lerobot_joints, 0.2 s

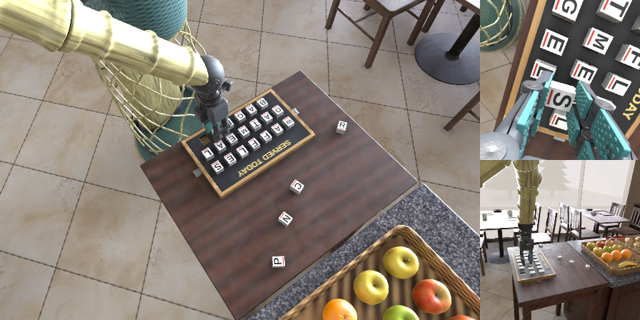R joints 138 36 21 131 -78 -41 -10, 552 -233 952, 1 0 -100, 97 -24 1, 29. Torso joints 691. Base. Camera 950 -596 1768, -31 35 -89, 80 60 -4
{"j1.pos": 138.2, "j2.pos": 35.6, "j3.pos": 21.2, "j4.pos": 131.0, "j5.pos": -77.6, "j6.pos": -41.4, "j7.pos": -10.2, "grip.pos": 26, "t1.pos": 691.0, "forward.pos": 0.0, "left.pos": 0.0, "turn_left.pos": 0.0}

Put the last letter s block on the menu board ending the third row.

{"j1.pos": 139.6, "j2.pos": 36.9, "j3.pos": 17.8, "j4.pos": 134.3, "j5.pos": -80.8, "j6.pos": -40.2, "j7.pos": -4.5, "grip.pos": 18, "t1.pos": 691.1, "forward.pos": 0.0, "left.pos": 0.0, "turn_left.pos": 0.0}
